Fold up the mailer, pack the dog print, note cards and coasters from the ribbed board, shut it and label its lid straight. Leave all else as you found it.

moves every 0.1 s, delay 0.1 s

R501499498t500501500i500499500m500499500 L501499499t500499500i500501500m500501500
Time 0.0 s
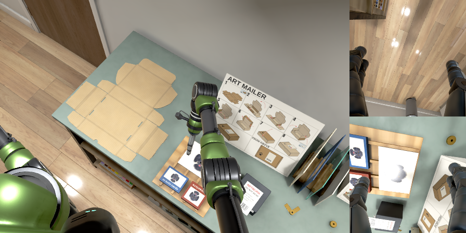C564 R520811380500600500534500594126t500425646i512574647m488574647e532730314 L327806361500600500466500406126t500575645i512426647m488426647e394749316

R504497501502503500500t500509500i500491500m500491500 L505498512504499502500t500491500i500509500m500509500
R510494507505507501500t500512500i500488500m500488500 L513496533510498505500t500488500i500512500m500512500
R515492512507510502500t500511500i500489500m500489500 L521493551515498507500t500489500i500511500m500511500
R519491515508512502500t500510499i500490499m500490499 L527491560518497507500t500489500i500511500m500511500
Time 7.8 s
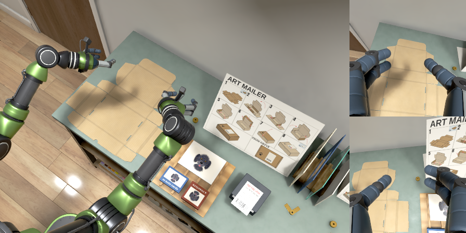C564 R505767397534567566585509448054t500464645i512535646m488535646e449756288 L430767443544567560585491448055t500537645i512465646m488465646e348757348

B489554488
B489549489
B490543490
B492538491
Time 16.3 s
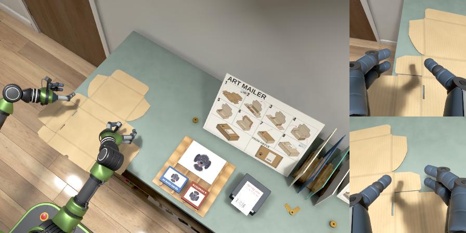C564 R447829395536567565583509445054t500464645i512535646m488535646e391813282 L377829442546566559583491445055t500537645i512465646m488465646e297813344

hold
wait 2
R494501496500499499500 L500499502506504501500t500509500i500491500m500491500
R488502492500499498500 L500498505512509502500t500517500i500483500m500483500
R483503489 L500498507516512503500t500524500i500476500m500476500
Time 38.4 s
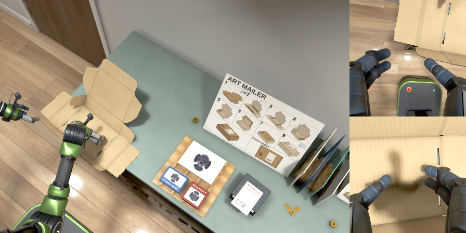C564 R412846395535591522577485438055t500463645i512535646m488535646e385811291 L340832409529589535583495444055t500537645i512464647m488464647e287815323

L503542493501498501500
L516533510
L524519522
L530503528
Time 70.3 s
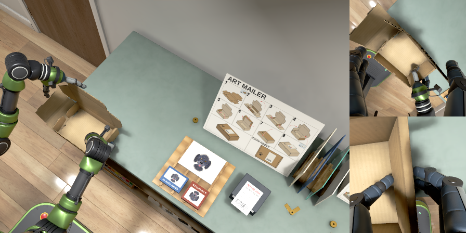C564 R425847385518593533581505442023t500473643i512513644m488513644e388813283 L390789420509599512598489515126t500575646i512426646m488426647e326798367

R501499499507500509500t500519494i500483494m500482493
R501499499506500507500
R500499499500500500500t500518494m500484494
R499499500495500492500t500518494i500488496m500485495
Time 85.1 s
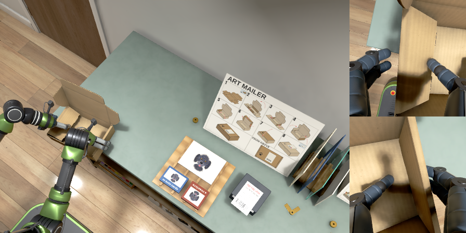C564 R420845387543589517578472444045t500468645i512530646m488530646e385812288 L372839407521591535590496456059t500541645i512464647m488465647e292815333

Rt500503500 L499504502500500502500
Rt500504500m500495500 L499506502i500505500m500505500
R501510497t500503501i500501500m500500501 L500506502500500503500i500505500m500506500
R502509496499499500500t500503501m500499500 L500506501500500503500i500505500m500506500
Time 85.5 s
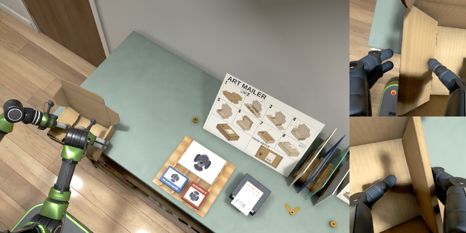C564 R419845387543589517578473444038t500473644i512528647m488529647e385812288 L372840408520591535590497456057t500543645i512469647m488469647e292815333

R503508495500498503500i500499500 L501507501500500503500i500505500m500506500
R504507494501496505500t500503501i500499500 L500507501500500503500i500505500m500506500
R505506493502496506500 L500507501500500503500i500505500m500506500
R504504493502495506500t500502501 L499506501500500503500i500505500m500506500
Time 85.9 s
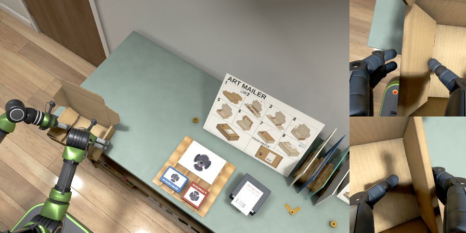C564 R419846387540590519580476445035t500477644i512528647m488529647e386812287 L372842408518592535590499456050t500543645i512474647m488476647e293815334

R504503493503495507500t500503501 L499506501500500503500i500505500m500506500
R503502494503495507500t500503501 L499506501500500503500i500505500m500506500
R503501494504495507500t500503501 L498506501i500505500m500506500
R503500495504495507500t500504500 L498506500501500502500i500505500m500506500
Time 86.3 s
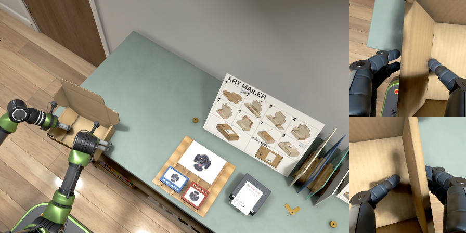C564 R420846386531592525585486449031t500480645i512528647m488528647e387812285 L372844409515593535590502456043t500543645i512481647m488483647e293815334

R503499495504495507500t500505500 L497506500501500502500i500505500m500501499
R502498495504496507500t500505500 L498505500500500500500i500505500
R502497496504496507500t500505500 L498504500498500497500i500505500
R501497497504496506500t500505500 L498502501497500494500t500499500i500501500m500501500
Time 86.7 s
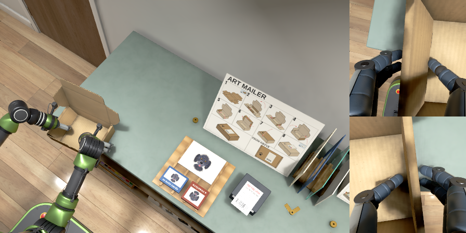C564 R421846385523593530588494453026t500484645i512528647m488528647e387813284 L371846409513593535590504456040t500543645i512485647m488485647e293815334

R501498498t500505500 L498501501496500491500t500487498i500508496m500509497
Rt500505500 L498501500496500490500t500476496i500515493m500516494
Rt500505500 L498501500496500490500t500471493i500519491m500520491
Rt500501500i500499500m500498500 L498500500495501490500t500479495
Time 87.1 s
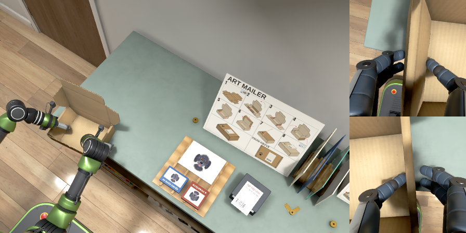C564 R421846384517593534590500456020t500491646i512528647m488528647e388813283 L371847409522593531589493456022t500531644i512492644m488492644e291815333

Rt500510495i500490498m500490498 L498499500495500490500t500479494i500518493m500519493
Rt500502500i500496500m500495500 L499499500498500496500
Ri500495500m500495500 L500499500503500505500
Rt500496502i500501501m500500501 L500499499507500513500t500478493
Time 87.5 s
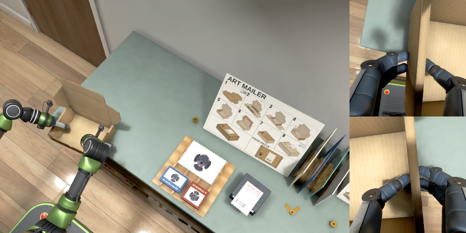C564 R421846384517593534590500456009t500497643i512523646m488523646e388813283 L370847409530592527588484456016t500530644i512496644m488496644e291815332

Rt500507496i500492498m500491497 L501499499509500517500t500482494i500513495m500514494
Rt500517489i500485495m500484494 L501499499508500515500t500482494i500515493m500515493
Rt500522486i500480493m500479492 Lt500487496i500513494m500513494
Rt500517489 L500499498t500487496i500515492m500514493
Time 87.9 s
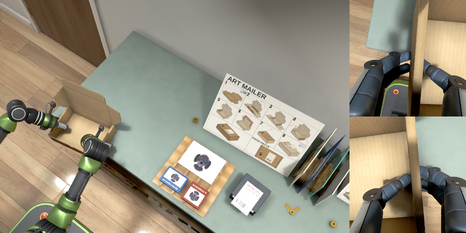C564 R421846384517593534590500456005t500499642i512521646m488521646e388813283 L370847410516593534590501456006t500522642i512499644m488499644e292815334

Ri500482493m500480493 Lt500487496i500515492m500514493
Lt500484495i500519491m500517492
hold
R499499502 L502500501m500518491
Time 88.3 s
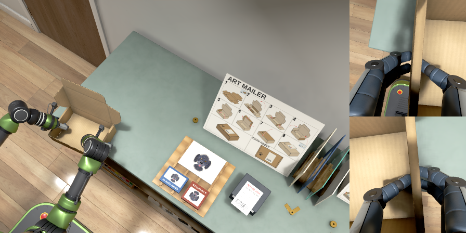C564 R422846384517593534590500456004t500500642i512520645m488521646e388813283 L370847410512593536589505456004t500521643i512500645m488501644e293815334

R504499508500502500500 L509500511500502500500t500483494
R509499515500505501500 L516500522500505500500
R513499520500506501500 L521499530500506500500
R514499523500507501500 L523499533500507499500
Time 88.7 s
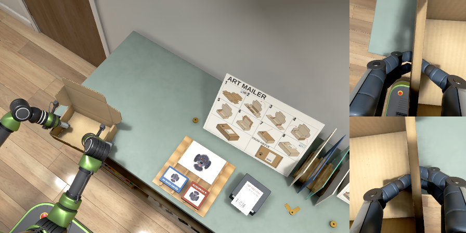C564 R423846386518593533589499454004t500500642i512520645m488521646e389812285 L372847413512593536589506454003t500521643i512501645m488501645e295814337

R515499523500507500500 L524499533500507499500
R514498523501507500500 L524499533500507499500
R514498523501506500500 L524499533500507500500
R513498522501506500500 L523499531500507500500
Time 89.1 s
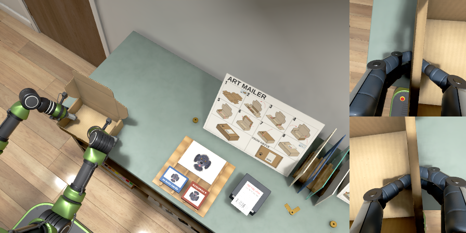C564 R428846393520593531585499447004t500500642i512520645m488521646e392810291 L380847424515592535585506448003t500522643i512501645m488502645e303812347

R509498516 L517499521
hold
hold
L501499499
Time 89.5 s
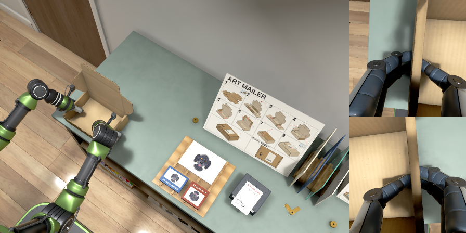C564 R432846399522593530582499443004t500500642i512520645m488521646e395808296 L385847432517593534582506443003t500522643i512501645m488501645e309808355

hold
Rt500515491i500483494m500481493 Lt500484494i500517490m500517490
Rt500507496i500491497m500491497 Lt500492498i500509496m500508496
Rt500499500i500500501m500500501 Lt500501500i500500501m500500501
Rt500498500i500502500m500502500 Lt500502500i500498500m500498500
